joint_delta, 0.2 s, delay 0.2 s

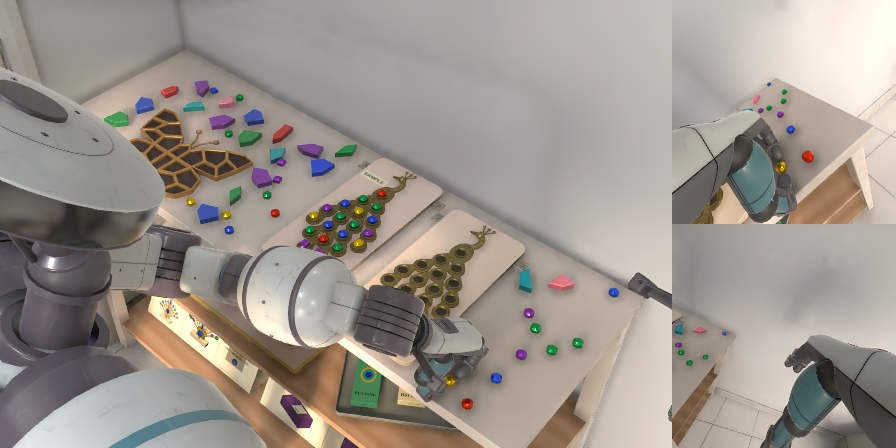R joints -22 112 44 113 73 -52 51, 719 -381 264, 0 0 -100, 100 0 0, 119, tips 21 -14 152, 30 130 154, 6 130 155. L joints 65 23 -64 116 12 -95 66, 616 -62 -1, 0 0 -100, -100 3 0, 14, tips 24 -34 133, 26 -82 134, 8 -55 93. Torso joints 448. Base. Camera 2 -543 1083, 45 56 -69, 77 -64 -1

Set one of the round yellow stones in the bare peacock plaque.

R501500500501500499500500 L504499505505507490496492t500495500i501507501m500500500 B500500500
